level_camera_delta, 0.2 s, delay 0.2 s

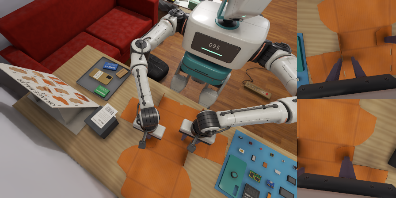R 1 716 176, 0 100 0, -90 0 43, 0. L 190 693 151, 0 100 -1, -90 0 43, 40. Base. Camera 735, 0 88 48, 100 0 0

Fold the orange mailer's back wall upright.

R498506500500498500523 L504504523501500499580 B500500500
